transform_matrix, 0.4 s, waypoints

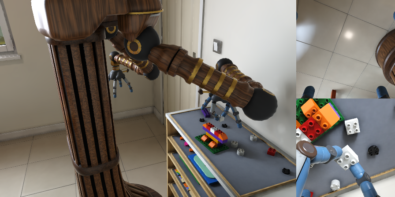R 556 -144 118, 1 1 -100, 98 18 1, 25, tips 0 -22 178, 125 0 173, 1 23 178, -123 0 174. L 251 731 14, 0 -1 -100, 86 -50 0, 195, tips 0 110 179, 110 0 179, 0 -110 179, -110 0 179. Base. Camera -238 -1031 767, 36 83 -42, 91 -41 -4
right matrix: -0.176 0.984 0.013 0.556 0.984 0.176 0.006 -0.144 0.004 0.014 -1.000 0.118; gripper: 0.025; thumb: 0.000 -0.022 0.178; index: 0.125 0.000 0.173; middle: 0.001 0.023 0.178; ring: -0.123 0.000 0.174
left matrix: 0.504 0.863 -0.004 0.251 0.863 -0.504 -0.005 0.731 -0.007 -0.001 -1.000 0.014; gripper: 0.195; thumb: 0.000 0.110 0.179; index: 0.110 0.000 0.179; middle: 0.000 -0.110 0.179; ring: -0.110 0.000 0.179
base: 0.000 0.000 0.000

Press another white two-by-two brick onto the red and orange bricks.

right matrix: -0.093 0.996 0.003 0.488 0.996 0.093 0.000 -0.163 0.000 0.003 -1.000 0.130; gripper: 0.010; thumb: 0.000 0.004 0.161; index: 0.118 0.000 0.176; middle: -0.001 -0.014 0.152; ring: -0.118 0.000 0.176
left matrix: 0.505 0.863 -0.006 0.250 0.863 -0.505 -0.004 0.730 -0.006 -0.003 -1.000 0.015
